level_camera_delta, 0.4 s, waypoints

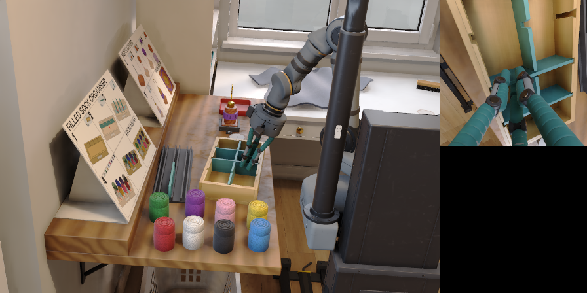R 127 788 1466, -31 95 5, -89 -27 -37, 11. Base. Camera 839, 2 45 89, 100 -6 0

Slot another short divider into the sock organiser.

R500500500500501499514 B499500500
